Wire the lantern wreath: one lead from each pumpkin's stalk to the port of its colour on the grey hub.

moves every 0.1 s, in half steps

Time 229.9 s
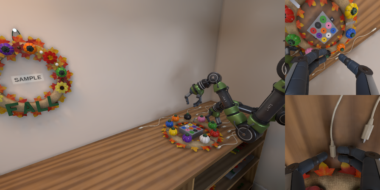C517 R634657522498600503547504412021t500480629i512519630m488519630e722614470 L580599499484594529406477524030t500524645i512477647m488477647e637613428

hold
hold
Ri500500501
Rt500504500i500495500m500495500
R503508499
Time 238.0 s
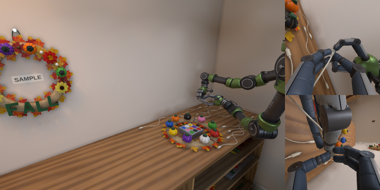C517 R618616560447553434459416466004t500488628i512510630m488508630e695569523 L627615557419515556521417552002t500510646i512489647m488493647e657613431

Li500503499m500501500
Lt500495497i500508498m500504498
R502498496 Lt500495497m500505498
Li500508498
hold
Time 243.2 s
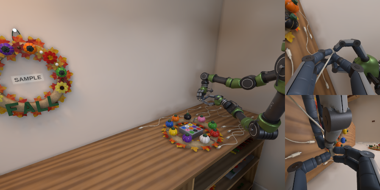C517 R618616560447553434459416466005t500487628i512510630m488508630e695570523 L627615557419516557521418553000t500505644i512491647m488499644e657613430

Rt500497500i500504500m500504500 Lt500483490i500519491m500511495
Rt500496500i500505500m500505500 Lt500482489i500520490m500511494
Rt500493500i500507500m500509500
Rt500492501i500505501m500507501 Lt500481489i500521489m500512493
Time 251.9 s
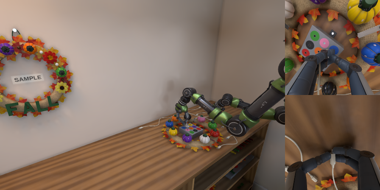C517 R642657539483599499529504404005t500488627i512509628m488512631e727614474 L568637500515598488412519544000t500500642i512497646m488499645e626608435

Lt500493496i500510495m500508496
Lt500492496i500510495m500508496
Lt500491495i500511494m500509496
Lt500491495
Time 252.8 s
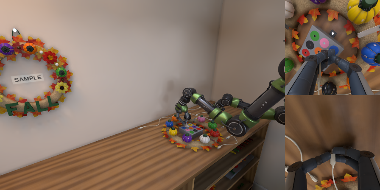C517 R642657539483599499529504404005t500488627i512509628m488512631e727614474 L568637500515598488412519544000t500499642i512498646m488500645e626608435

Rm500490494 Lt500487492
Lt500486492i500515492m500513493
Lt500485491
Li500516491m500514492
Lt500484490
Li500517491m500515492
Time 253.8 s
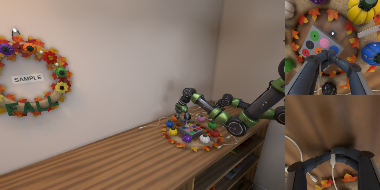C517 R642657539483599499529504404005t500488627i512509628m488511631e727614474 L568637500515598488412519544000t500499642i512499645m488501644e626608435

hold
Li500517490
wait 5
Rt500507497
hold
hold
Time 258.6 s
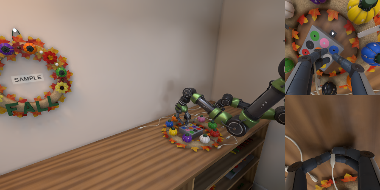C517 R642657539483599499529504404005t500488628i512509628m488511630e727614474 L568637500515598488412519544010t500508645i512477651m488486646e626608435

Li500480501m500490501
Li500479500
Li500479499
Li500479497
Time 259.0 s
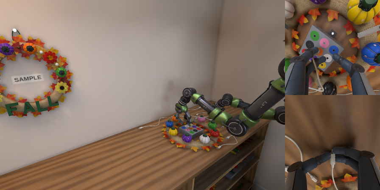C517 R642657539483599499529504404005t500488628i512509628m488511630e727614474 L568637500515598488412519544028t500509645i512452652m488476647e626608435

Li500480496
Li500480494
Li500480493
Li500483493
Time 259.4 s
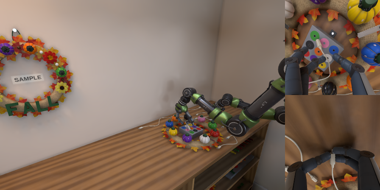C517 R642657539483599499529504404005t500488628i512509628m488511630e727614474 L568637500515598488412519544038t500509645i512431647m488476647e626608435

Li500488495
Lt500515500i500512503m500501500
Li500521504
Li500520504
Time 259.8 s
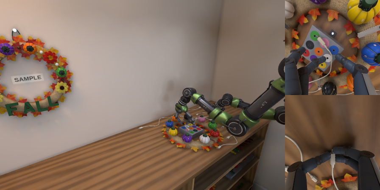C517 R642657539483599499529504404005t500488628i512509628m488511630e727614474 L568637500515598488412519544048t500519645i512430646m488477647e626608435

Li500515501
Lt500502500i500513500
Li500512500
Li500512500
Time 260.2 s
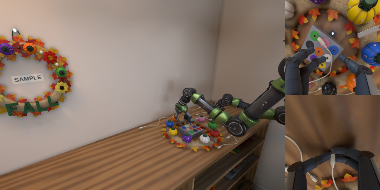C517 R642657539483599499529504404005t500488628i512509628m488511630e727614474 L568637500515598488412519544045t500524645i512447646m488477647e626608435

Li500512500
Li500512500
Li500512500
Li500512500
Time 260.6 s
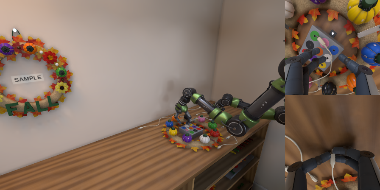C517 R642657539483599499529504404005t500488628i512509628m488511630e727614474 L568637500515598488412519544037t500524645i512462646m488477647e626608435

Li500512500
Li500508500
Lt500492498i500503499m500506499
L502492501t500501500i500504500m500501500
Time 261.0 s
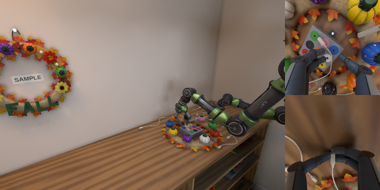C517 R642657539483599499529504404005t500488628i512509628m488511630e727614474 L568637500515598488412519544032t500524645i512472647m488477647e626608435

L502476501t500502500m500499500
L502456501t500504501i500504501
L503444499
L503438499
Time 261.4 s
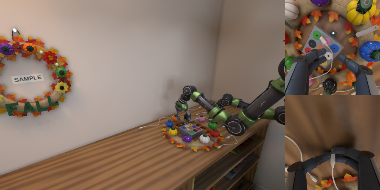C517 R642657539483599499529504404005t500488628i512509628m488511630e727614474 L568632500515598489412519544030t500524645i512476647m488477646e625607436

L501436498i500501500
L501440498
L501458498
L503476499
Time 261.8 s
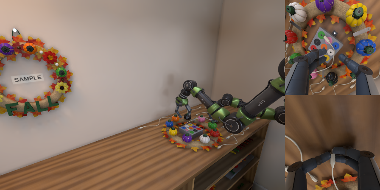C517 R642657539483599499529504404005t500488628i512509628m488511630e727614474 L568623500515598489412519544030t500524645i512477647m488477646e623605439

hold
hold
hold
hold
Rt500505498i500496499m500493496
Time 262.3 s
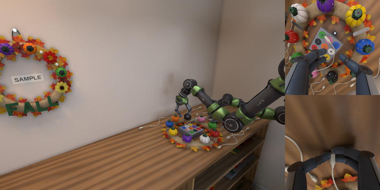C517 R642657539483599499529504404005t500488628i512509628m488511630e727614474 L568622500515598489412519544030t500524645i512477647m488477646e623605439

R501506498t500501500i500499500m500498499
Rt500499500i500501500m500501500
Rt500498500i500503500m500502500
R499506497t500496500i500504501m500503500
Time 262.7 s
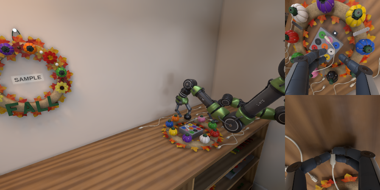C517 R642657539483599499529504404007t500487628i512510628m488513631e727614474 L568622500515598489412519544030t500524645i512477647m488477646e623605439

R495506496t500494501i500507502m500506500
Rt500492502i500509503m500506500
Rt500492503i500511504m500504500
Rt500492503i500511504
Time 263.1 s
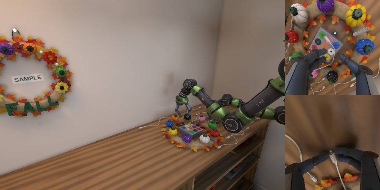C517 R641657539483599499529504404019t500481628i512515628m488519631e726614474 L568622500515598489412519544030t500524645i512477647m488477646e623605439

R501506498t500493503i500511505
Ri500510505
Rt500496502i500507504
Rt500503499i500500501m500497498
Rt500508497i500496500m500494497
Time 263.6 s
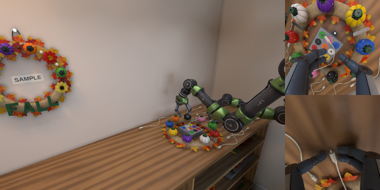C517 R641657539483599499529504404023t500478629i512518629m488519630e726614474 L568622500515598489412519544030t500524645i512477647m488477646e623605439

Rt500511494i500493498m500492496
hold
Rt500506498i500494500m500494499
hold
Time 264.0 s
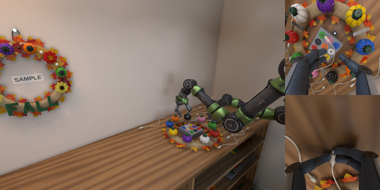C517 R641658539483599498529503404007t500488624i512512626m488512628e726614474 L568622500515598489412519544030t500524645i512477647m488477646e623605439

Ri500497502m500495499
Rt500504499i500497501m500494498
Ri500497501m500494498
Rt500505499i500497501
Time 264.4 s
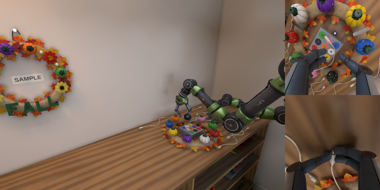C517 R641658539483599499529504404005t500489625i512511627m488511629e726614474 L568622500515598489412519544030t500524645i512477647m488477646e623605439

Rm500494498
Ri500496500m500493497
Rt500506498
hold
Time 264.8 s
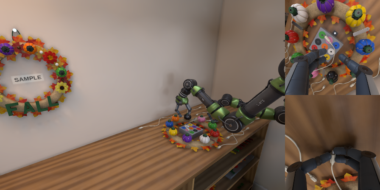C517 R641658539483599499529504404005t500489626i512511627m488511629e726614474 L568622500515598489412519544030t500524645i512477647m488477646e623605439

hold
R503500499
R503496499
R503488499i500495500m500492496
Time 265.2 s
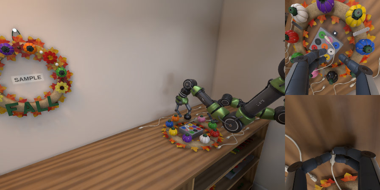C517 R641657539483599499529504404005t500489626i512511628m488511629e726614474 L568622500515598488412519544030t500524645i512477647m488477646e623605439

R503480499
Rt500505498i500496499
Rt500503499i500497499m500494497
hold
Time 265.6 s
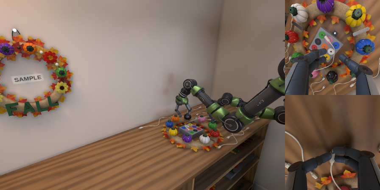C517 R641655539483599499529503404004t500490626i512510629m488511630e726614474 L568622500515598488412519544030t500524645i512477647m488477646e623605439

R500496500t500504499i500496498m500493497
hold
hold
R498474495 L500490494503496503500
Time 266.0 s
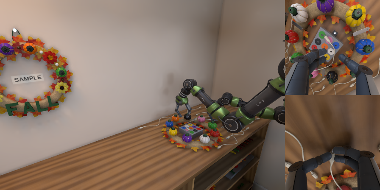C517 R641655539483599498529503404003t500490627i512510630m488510631e726614474 L568622500515598489412519544030t500524645i512477647m488477646e623605439

R491446490 L500482489506494507500
R483418484 L500474485509490510500
R477400482 L499470482512488512500
R471386477 L500468480514488512500
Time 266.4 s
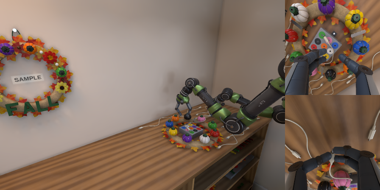C517 R638643537483599499529504404003t500490627i512510630m488510631e723613475 L568618498511599494409512540030t500524645i512477647m488477646e624606438

R465376475i500495497m500492495 L498466478514488512500
R462370471499500502500 L498464478514486512500
R459366468498500504500 L498462478516486513500
R457362467499502508500 L499462476516484513500
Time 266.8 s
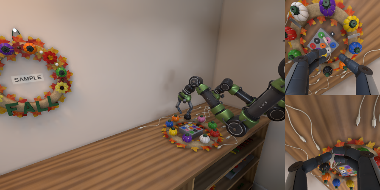C517 R633625533482598499529504404003t500489627i512509629m488510631e715610478 L567614496505600502406504535030t500524645i512477647m488477646e626608435

R456362466498504510500 L499460476517484516500
R454362466498504514500 L499460476517484516500
R454362466497504518500t500504498i500498500m500497499 L499460476517486516500
R456362465498504521500t500505498i500497500m500498500 L497460475518486514500
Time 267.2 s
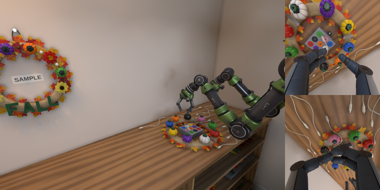C517 R624601527474597498526505404000t500494626i512505627m488504627e704604481 L566607492495599512404491526030t500524645i512477647m488477646e628610431

R463380469499504519500t500501504i500499504m500501504 L500464478515488511500
R476422479499502513500 L502476486510492508500
R489460489t500499502i500501502m500501502
Rt500505497i500496498m500495498
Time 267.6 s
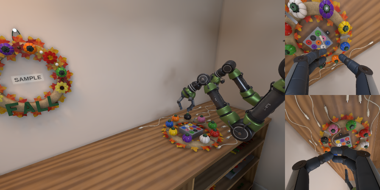C517 R620589524468595498524506403000t500494629i512505631m488505630e697600483 L566603490490598517403486521030t500524645i512477647m488477646e629611429

Rt500509493i500492495m500492496
Rt500509494m500492496 L503498499
Rt500506496i500495497m500495497 L503498499
Rt500499499i500502499m500502499
Rt500489501i500512501m500512501
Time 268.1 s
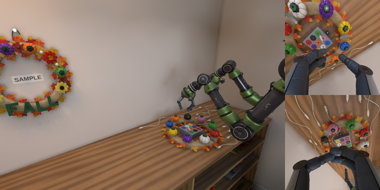C517 R620589524467594498524506403000t500496627i512503629m488503629e696599483 L566603490490598517403486521030t500524645i512477647m488477646e629611429

Rt500484502i500516502m500517502
Rt500486502i500514502
Ri500508501m500508501
Rt500497501
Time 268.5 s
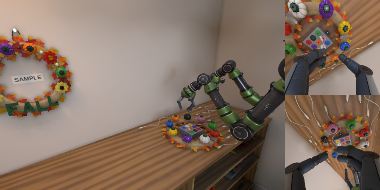C517 R620589524467594498524506403020t500481629i512518631m488518631e696600483 L566603490490598517403486521030t500524645i512477647m488477646e629611429

hold
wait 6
R515520511502496496500 L505478498
R528544522504492491500 L505458498
R536576532507488483500 L507440499
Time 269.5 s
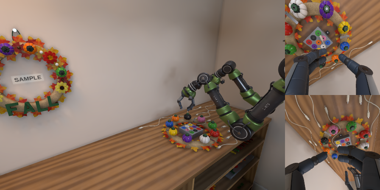C517 R621591525469595498526506404022t500480630i512519631m488519631e698601483 L566601490490598517403486521030t500524645i512477647m488477646e629610430

R541598537509484478500 L511430500
R541616537510480476500 L517428505504500502500
R541624537511478474500 L523432512505500504500
R541628537508478475500 L533460520510500506500
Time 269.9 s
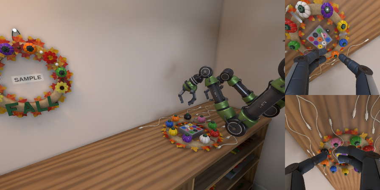C517 R626605530479598500535507406022t500480630i512519631m488519631e706605481 L567592490489598518403485521030t500524645i512477647m488477646e625607436

R541630537508478475500 L540492529514502508500
R538628533505480478500 L539526531514502508500
R535624530504482480500 L532544526512502507500
R529614523504486486500 L525554519508500506500
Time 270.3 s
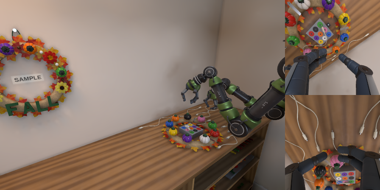C517 R633628537494600502547505412022t500480630i512519631m488519631e713609480 L573592495485596525404479520030t500524645i512477647m488477646e630609434

R525602519502490490500 L516554513507500503500
R517570511 L510540506
hold
hold
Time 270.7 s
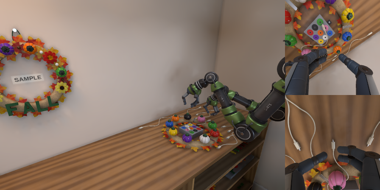C517 R636641539498600503551503414022t500480630i512519631m488519631e716611479 L575599497484595528405478520030t500524645i512477647m488477646e634612429

hold
hold
hold
R502528501502504501500
R504556502502508501500
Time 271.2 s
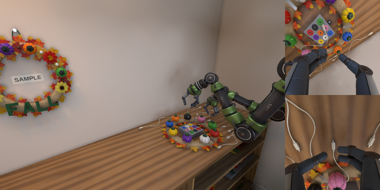C517 R636643540498600503551503414022t500480630i512519631m488519631e717611478 L575599497484595528405478520030t500524645i512477647m488477646e635612428

R504576500
R504578500500506500500
R503566499
R503550499
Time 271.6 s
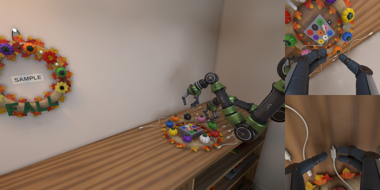C517 R636653540499600503548503412022t500480630i512519631m488519631e718612477 L575599497484595528405478520030t500524645i512477647m488477646e635612428

R503530499
L503498499
hold
R503508499500500500500
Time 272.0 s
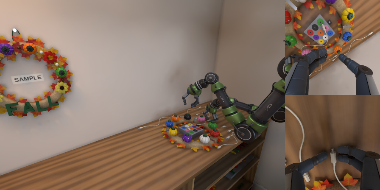C517 R636657540498600504548504412022t500480629i512519630m488519630e719612477 L575599497484595528405478520030t500524645i512477647m488477646e635612428

hold
hold
Rt500504500i500496500m500496500
Rm500495500
Rt500504500i500495500
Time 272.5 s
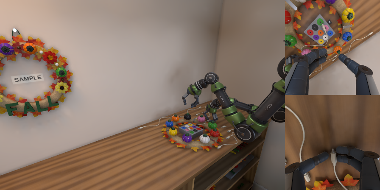C517 R636657540498600504548504412016t500483629i512516630m488516630e719612477 L575599497484595528405478520030t500524645i512477647m488477646e635612428

R502506496t500504501i500496501m500496501
Rt500504501i500496501m500496501
Rt500504501i500496501m500496501
Rt500499500i500495500m500498500
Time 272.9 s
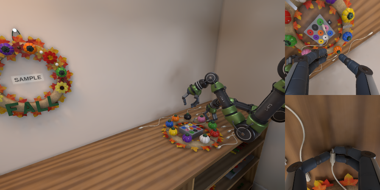C517 R636657540498600504548505412008t500487629i512512631m488512631e719612477 L575599497484595528405478520030t500524645i512477647m488477646e635612428

Rt500499500i500495500m500501500
Rt500502499i500499499m500498499
Rt500507497i500498498m500496498
Rt500511495i500495497m500493497
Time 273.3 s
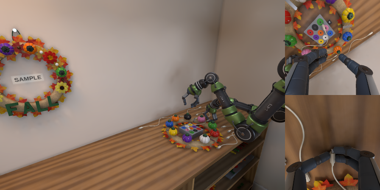C517 R636658540498600504548504412007t500487628i512510630m488512630e719612477 L575599497484595528405478520030t500524645i512477647m488477646e635612428

Rt500510495i500494497m500492497
Rm500492497
hold
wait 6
R499480493 L497496492501498503500
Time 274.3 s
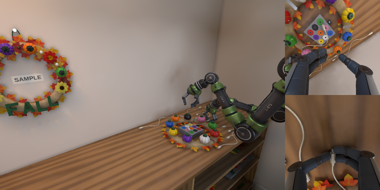C517 R636658540498600504548504412005t500488628i512510629m488512630e719612477 L575599497484595528405478520030t500524645i512477647m488477646e635612428

R494452489 L491494485501496503500
R485420483 L485490479503494503500
R480398481 L484488476504494502500
R473384476 L482488475504494502500
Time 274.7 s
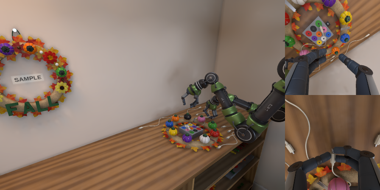C517 R634646538498600504548504412005t500489628i512510630m488512630e717611477 L572598494482594529404476517030t500524645i512477647m488477646e634612427

R470374472 L480488474503494503500
R465368470498500504500 L479488472503492503500
R464364468495502507500 L479488472503492503500
R462362467494502510500 L480488470503492503500
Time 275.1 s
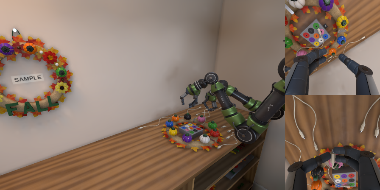C517 R628626533496600503547504412005t500489628i512510630m488512631e709608479 L569596490479593530404475512030t500524645i512477647m488477646e634613426

R461360464492502514500m500491495 L480488470503492503500
R461360464490502518500 L480486470503492503500
R461360464489502521500 L481488473503492503500
R461360464488500528500 L487490479
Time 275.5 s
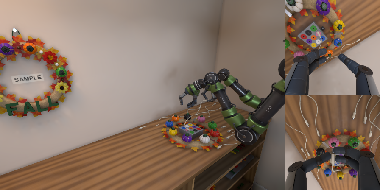C517 R622607528488599499546504411005t500489628i512510630m488512630e700602482 L566595486477592530404473508030t500524645i512477647m488477646e633613425

R462360467490500530500
R464360466490498535500 L500496496500498500500
R468358467491498537500
R470358468494496541500
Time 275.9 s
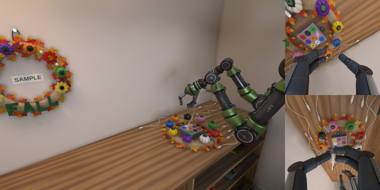C517 R615582522468595493545508411005t500489628i512510630m488512630e693596485 L565594485476592530404473507030t500524645i512477647m488477646e632613425

R474358470498494542500
R479356472501490544500
R487354475508488544500
R496352479515486543500
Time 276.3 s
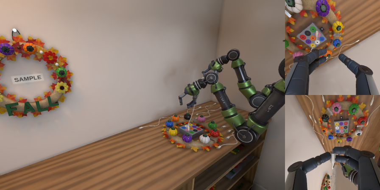C517 R610560518448585492546520414005t500489628i512510630m488512630e688591488 L565594485476592530404473507030t500524645i512477647m488477646e632613425

R504352484520486541500
R518354492528484536500
R534356501534484532500
R554364511540486523500
